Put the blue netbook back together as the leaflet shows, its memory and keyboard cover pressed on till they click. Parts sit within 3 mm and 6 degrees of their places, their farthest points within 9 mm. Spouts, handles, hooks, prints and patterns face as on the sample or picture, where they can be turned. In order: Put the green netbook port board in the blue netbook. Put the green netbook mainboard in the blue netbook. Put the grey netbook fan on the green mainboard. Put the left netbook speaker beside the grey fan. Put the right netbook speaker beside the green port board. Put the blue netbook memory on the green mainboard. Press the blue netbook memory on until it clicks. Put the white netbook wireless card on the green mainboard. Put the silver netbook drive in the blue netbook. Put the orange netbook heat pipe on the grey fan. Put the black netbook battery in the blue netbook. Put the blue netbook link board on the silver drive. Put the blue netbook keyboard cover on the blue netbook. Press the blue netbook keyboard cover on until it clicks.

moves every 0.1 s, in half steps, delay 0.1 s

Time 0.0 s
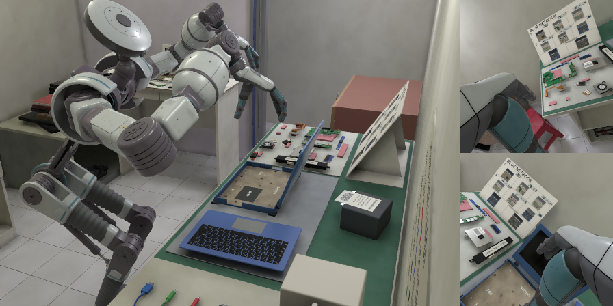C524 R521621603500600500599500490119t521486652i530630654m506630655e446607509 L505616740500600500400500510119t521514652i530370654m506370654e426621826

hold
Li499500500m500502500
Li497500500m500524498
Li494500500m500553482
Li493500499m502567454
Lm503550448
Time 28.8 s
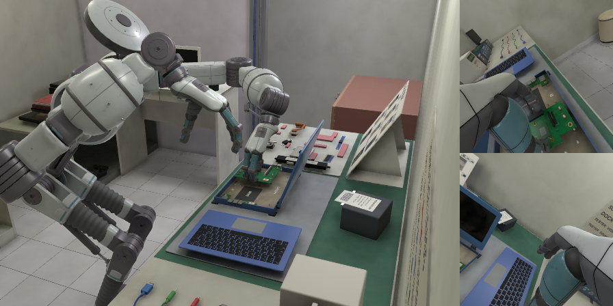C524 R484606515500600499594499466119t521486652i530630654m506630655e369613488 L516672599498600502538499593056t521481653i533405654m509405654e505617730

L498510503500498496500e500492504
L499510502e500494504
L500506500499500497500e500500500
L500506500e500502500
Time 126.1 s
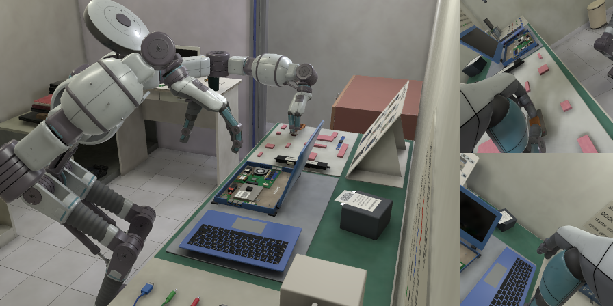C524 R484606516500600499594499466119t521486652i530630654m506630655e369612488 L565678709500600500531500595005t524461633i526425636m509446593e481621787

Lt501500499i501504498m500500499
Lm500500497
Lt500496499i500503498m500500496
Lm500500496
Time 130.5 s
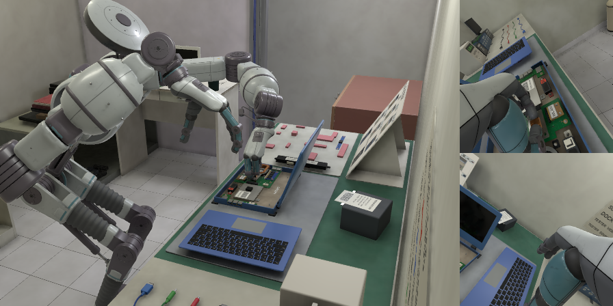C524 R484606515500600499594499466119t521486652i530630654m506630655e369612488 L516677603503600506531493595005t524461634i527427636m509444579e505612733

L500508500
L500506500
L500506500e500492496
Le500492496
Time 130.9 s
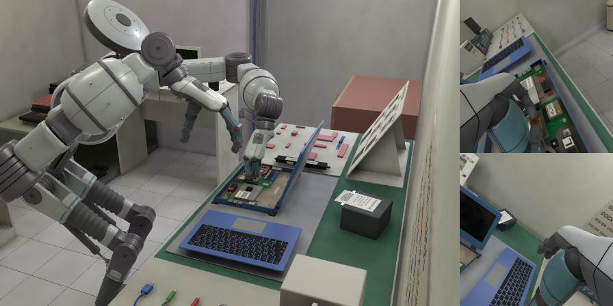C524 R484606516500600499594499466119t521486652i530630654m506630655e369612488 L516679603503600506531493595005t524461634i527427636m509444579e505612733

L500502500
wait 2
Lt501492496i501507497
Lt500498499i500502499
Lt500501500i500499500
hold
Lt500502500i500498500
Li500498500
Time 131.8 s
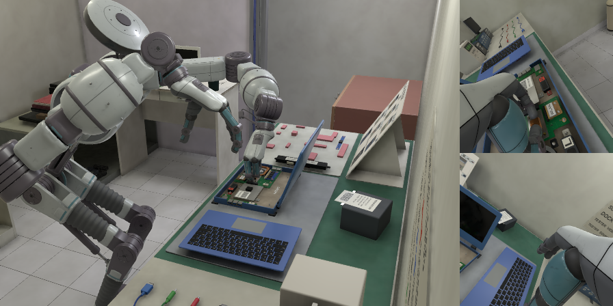C524 R484606515500600499594499466119t521486652i530630654m506630655e369612488 L516679603503600506531493595007t524462634i527426636m509444579e505612733

Lt500503500i500498500
Lt501500500i499497500m500501505
Lt500498500m500500507
Lm500500507
L500492500t500497499i500500499m500500507
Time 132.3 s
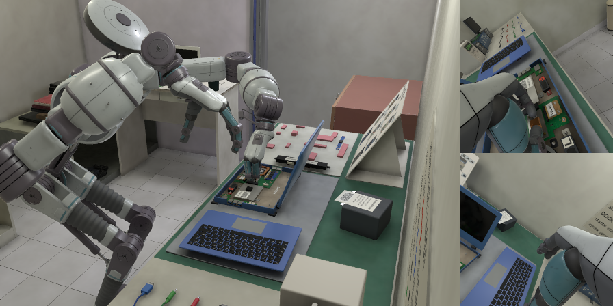C524 R484606515500600499594499466119t521486652i530630654m506630655e369612488 L516679603503600506531493595008t524462634i526423636m509445586e505612733

L500466500499500502500m500501506
L500442500496500502500
L502434501491500504500m500500503
L499444502491500504500e496488519
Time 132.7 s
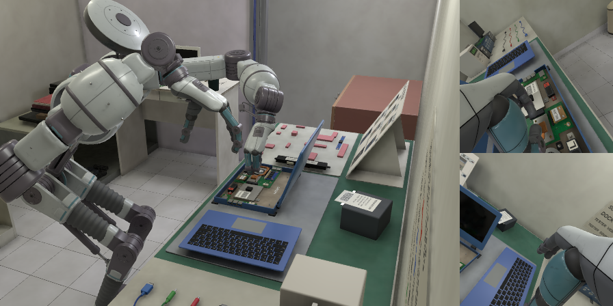C524 R484606515500600499594499466119t521486652i530630654m506630655e369612488 L516669602501600503531497595006t524460633i526423635m509446592e504610735

L500468500e498488508
Le499494502
hold
hold
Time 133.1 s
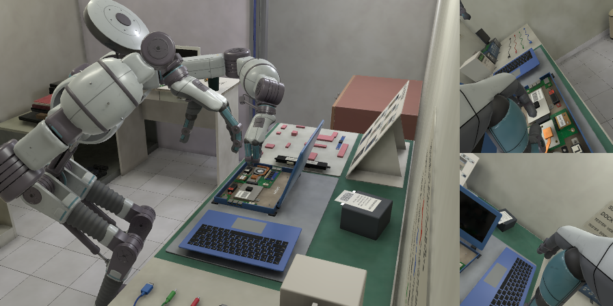C524 R484606515500600499594499466119t521486652i530630654m506630655e369612488 L516665602500600501531499595006t524460633i526423635m509445592e504608736

Lt500501501i500499501
Lt500506507i499492509m499500508
Lt500520518i500474519m498490534
L500500500t500539520i504458518m498458556
Lt497544512i505461509m501430551
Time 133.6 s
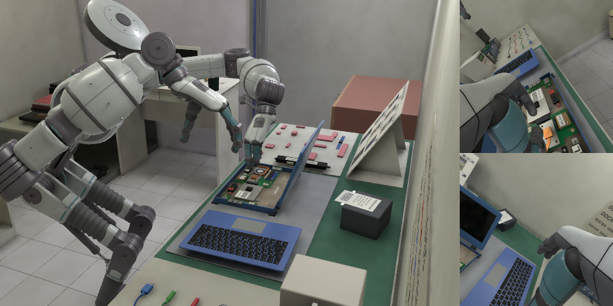C524 R484606515500600499594499466119t521486652i530630654m506630655e369612488 L516665602500600501531499595028t524472646i525406651m507443614e504608736

Lt499531503i507474500m502435528
Lt498516497i505489497m502462506
Lt499507498m501486500
hold
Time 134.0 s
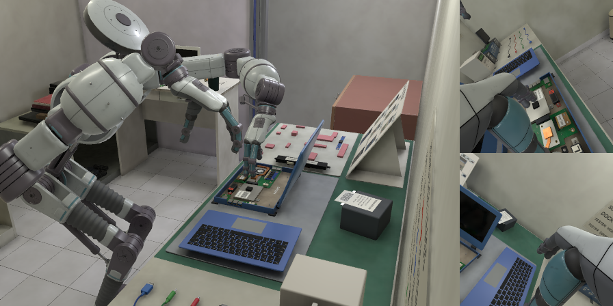C524 R484606515500600499594499466119t521486652i530630654m506630655e369612488 L516665602500600501531499595117t522511653i533374655m509373655e504608736

hold
L505500503t500495501i501497499
L511500509t500491501i501501499m500503499
L518500513t500488501i500504499m500507499
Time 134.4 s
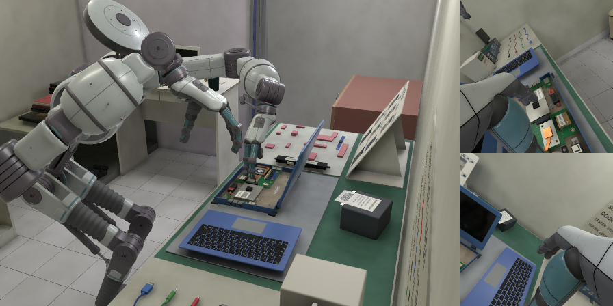C524 R484606515500600499594499466119t521486652i530630654m506630655e369612488 L517665603500600501531499595118t521511653i533376655m509370655e504608736

L523500516t500489501i500506499m500510500
L530500520497502501500t500489500i500505498m500511500
L537502524t500489500i500506499m500511500
L543502530499502502500t500489500i500508500m500511500e498504511
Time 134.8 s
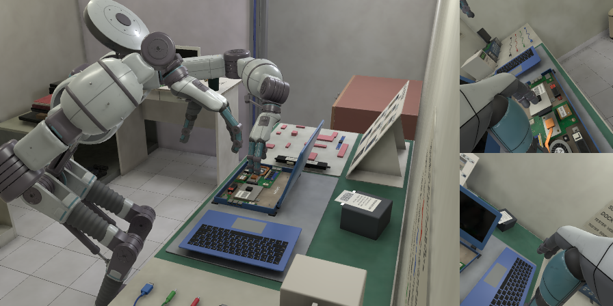C524 R484606515500600499594499466119t521486652i530630654m506630655e369612488 L523665607500600500532500595094t522497653i533383655m509382654e504611739

L548500533500502500500t500489500i500510500m500511500
L549500534500502500500t500489500i500511500m500511500
L549500534498504499500t500491500i500511500m500511500
L549500534497504501500t500491500i500511500m500511500
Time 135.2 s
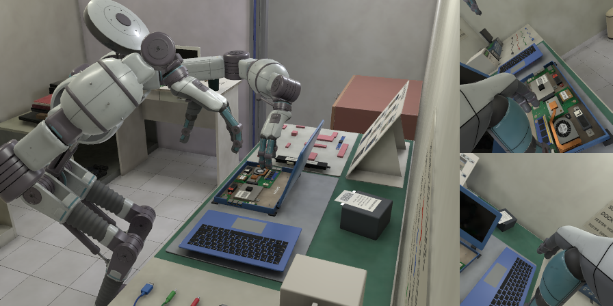C524 R484606515500600499594499466119t521486652i530630654m506630655e369612488 L533665614500600499533501594068t522484653i533396655m509396654e503613742

L551502535t500492500i500511500m500511500
L551504535500502500500t500492500i500511500m500511500e499504506
L549502534500504500500t500500499i500501500m500501500e499502502
L550502533498504499500t500494499i500504499m500504499e500506500
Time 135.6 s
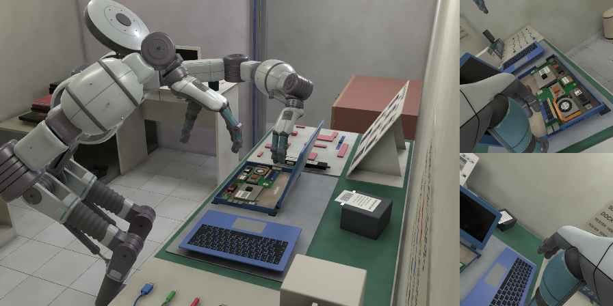C524 R484606516500600499594499466119t521486652i530630654m506630655e369612488 L544665621499600497536503593045t521474653i533409655m509409654e503616743

L550504533t500501500i500502500m500502500e501508498
L548508533499502502500t500497500i500504500m500504500e502508497
L544506531t500497500i500502500m500502500
L538506525500502500500t500500501
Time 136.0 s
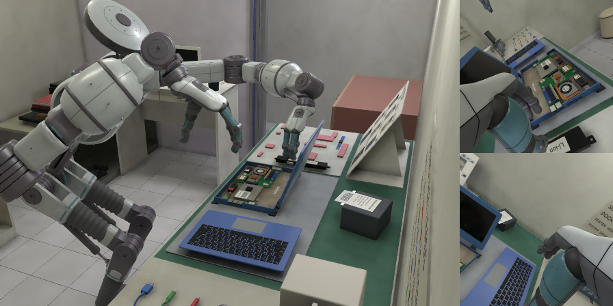C524 R484606516500600499594499466119t521486652i530630654m506630655e369613488 L555666629498600496538505593041t521473653i533411655m509412654e503618743

L530506520t500498500i500502500m500501500
L521510515t500492498i500505499m500504499
L514514508t500500499i500500501m500500501
L508514502t500502500i500498500
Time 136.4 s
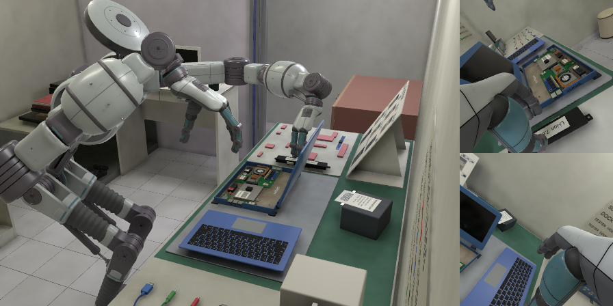C524 R484606515500600499594499466119t521486652i530630654m506630655e369613488 L561668633498600496538505592033t522468652i533415654m509414654e503619742

L502512501m500498501
L500508500i500499500m500499500
hold
hold
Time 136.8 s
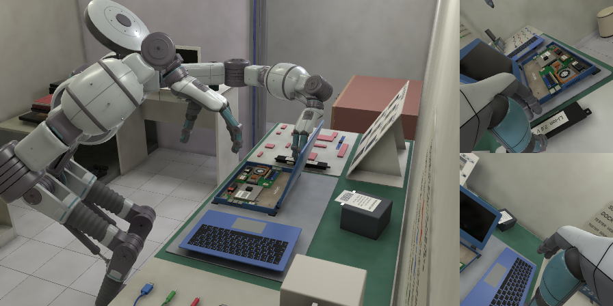C524 R484606515500600499594499466119t521486652i530630654m506630655e369613488 L561670633498600496538504592039t521472653i533412654m509412655e503620742

hold
L499510497500502500500
L499520497
L501522498500502500500
L501514498
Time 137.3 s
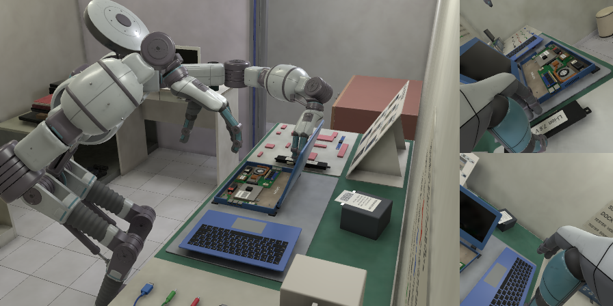C524 R484606515500600499594499466119t521486652i530630654m506630655e369613488 L561673632498600496539504592039t521472653i533412655m509412655e503622741

L500510500e502496497
L500508500e501494498
hold
hold
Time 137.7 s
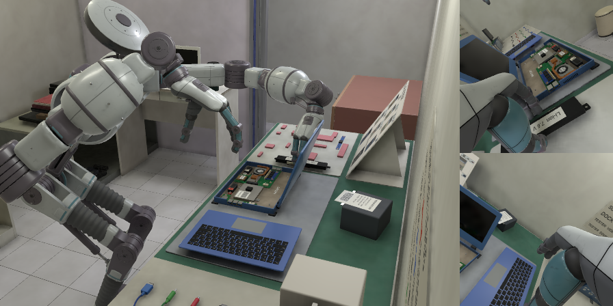C524 R484606515500600499594499466119t521486652i530630654m506630655e369612488 L561675632498600496540504592039t521472653i533412655m509412655e503622741

Lt500499500i500502500m500502500
Lt500495500i500505500m500505500
Lm500505500
Lt500501500i500505500m500505500
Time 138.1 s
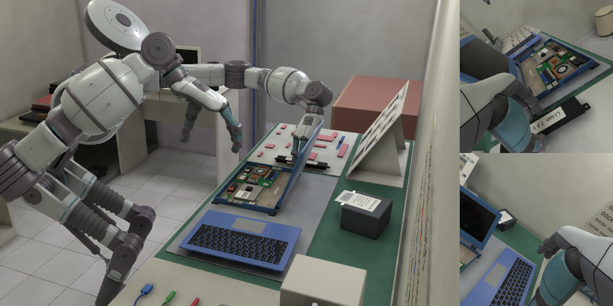C524 R484606516500600499594499466119t521486652i530630654m506630655e369612488 L561675632498600496540504592033t521469653i533416655m509416655e503622741

Li500505500m500506500
Lt500498500i500501500m500502500
Lt501489498i500502499m500502498
Lt501482496i500504498m500503497
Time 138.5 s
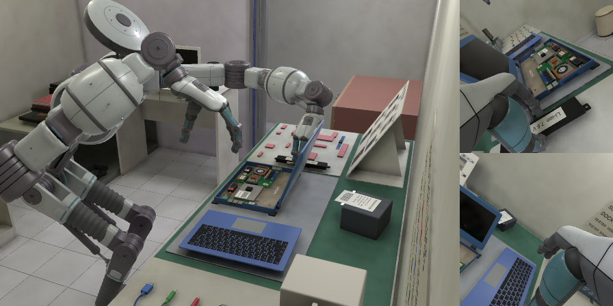C524 R484606515500600499594499466119t521486652i530630654m506630655e369612488 L561675632498600496540504592031t522470653i533418655m509419655e503622741

Lt501482496i499507498m500506497
Li499509498m500508498
Lt501486497
hold
Lt501485497i499508498
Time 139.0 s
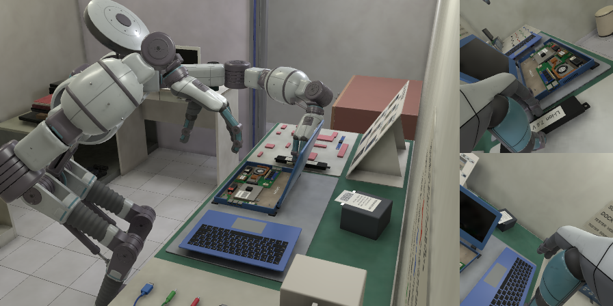C524 R484606515500600499594499466119t521486652i530630654m506630655e369612488 L561675632498600496540504592029t521467653i534418654m509418655e503622741

L500498500
L500482500
L499466502
L501458514
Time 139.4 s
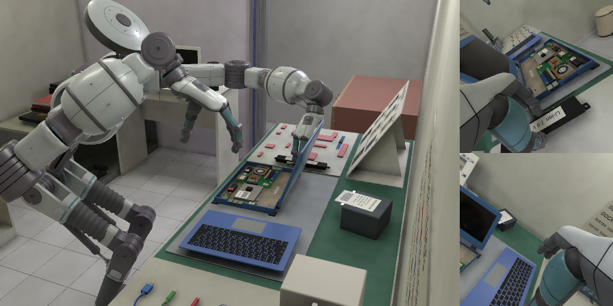C524 R484606515500600499594500466119t521486652i530630654m506630655e369612488 L561673632498600496540504592029t521468653i534418654m509418655e503621741

L503462534
L505470566e485486549
L506480595e479490567
L510488616e472496579
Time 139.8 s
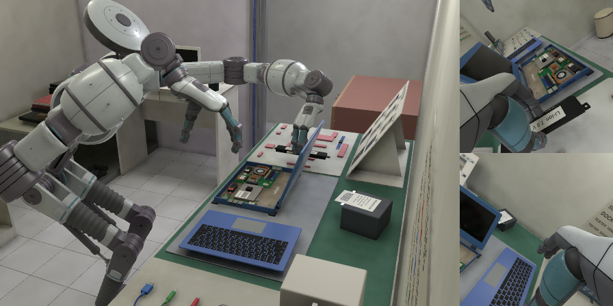C524 R484606515500600499594499466119t521486652i530630654m506630655e369612488 L562665643499600496540504592029t521468653i534418654m509418655e501618751

L509496625e469502579
L509498625499500502500e469502575
L510500623e464504572
L511506621e467504562
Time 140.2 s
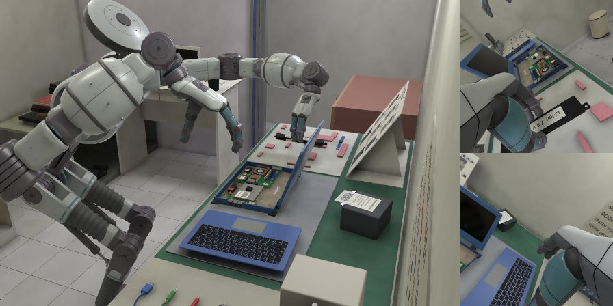C524 R484606516500600499594499466119t521486652i530630654m506630655e369612488 L564665669498600495539505592029t521468653i534418654m509418655e494619767

L510512616500498500500e468506558
L506524595e472514546
L504530570t502484496m499507497e481514531
L502536539e492514514
